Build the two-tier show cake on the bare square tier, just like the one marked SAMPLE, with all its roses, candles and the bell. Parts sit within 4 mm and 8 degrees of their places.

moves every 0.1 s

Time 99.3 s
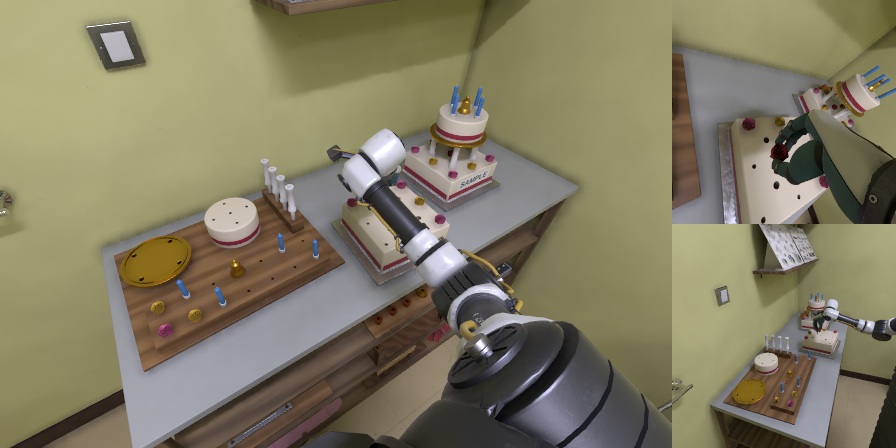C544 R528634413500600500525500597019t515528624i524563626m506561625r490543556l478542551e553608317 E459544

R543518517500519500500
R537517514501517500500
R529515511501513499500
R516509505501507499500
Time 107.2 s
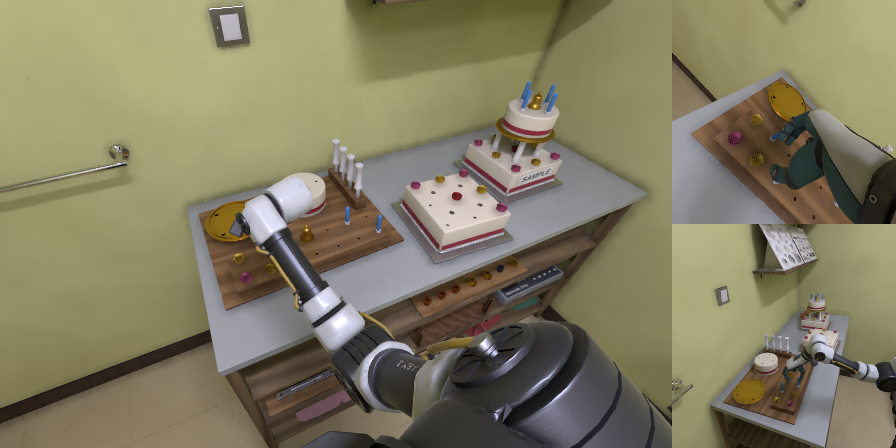C545 R460644381500600500436500577038t515520624i524573625m506574625r490541566l479539559e513624298 E459544

hold
hold
hold
R501499500
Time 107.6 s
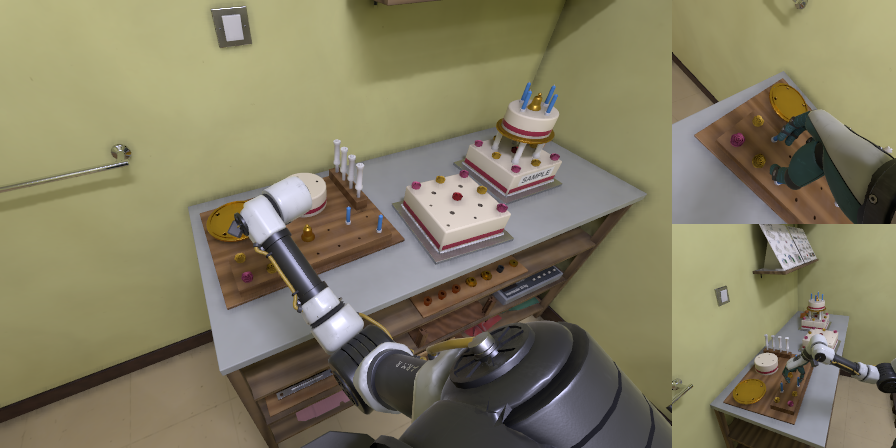C544 R460643381500600500436500577038t515520624i524573625m506574625r490541566l479539559e513624299 E459544

hold
hold
R499510498
R500523498
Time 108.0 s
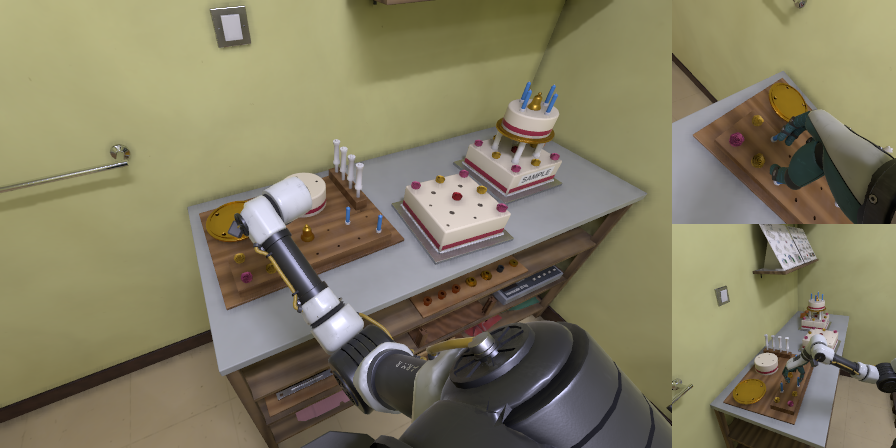C544 R460645381500600500436500577038t515520624i524574625m506574625r490541566l479539559e513624298 E459544

R500534498
R500535499
R500532498
R500524498
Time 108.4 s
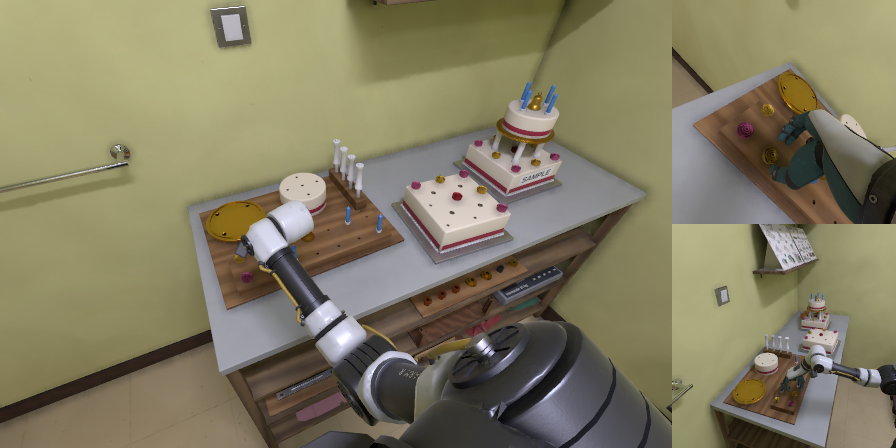C544 R460659381500600500436500577038t515520624i524573625m506574625r490541566l479539559e515626295 E459544

R500517498
R500512498
R500505499
hold
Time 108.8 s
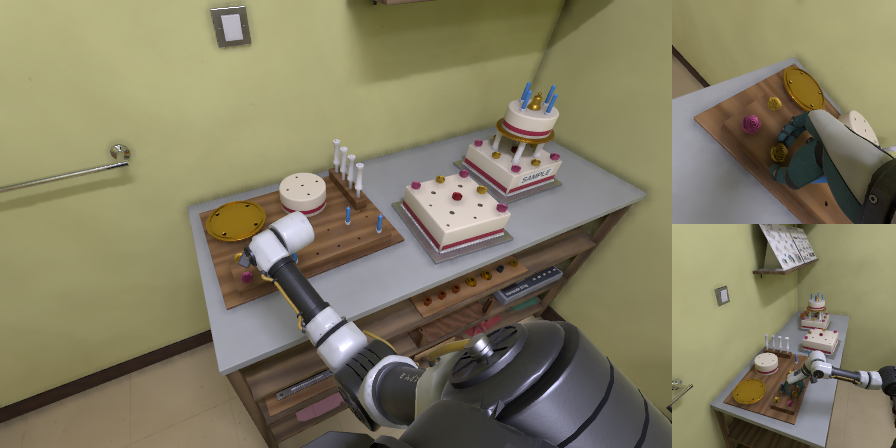C544 R460665381500600500436500577038t515520624i524573625m506574625r490541566l479539559e515627294 E459544

hold
Rt500504500i500495500m500495500
hold
Ri500495500
Rt500503500i500495500m500495500
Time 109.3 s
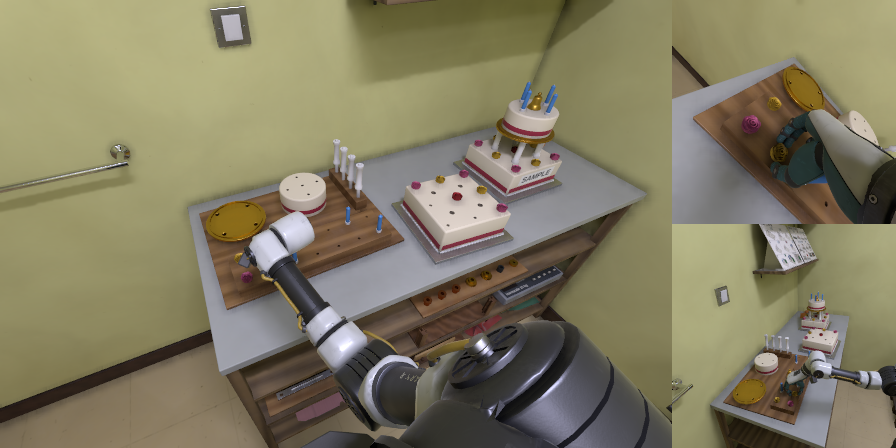C544 R460665381500600500436500577031t515524624i524569625m506570625r490541566l479539559e515627294 E459544

Rt500503500i500495500
Ri500495500m500495500
Rt500503500i500495500m500495500
Rt500499500i500499500m500495500
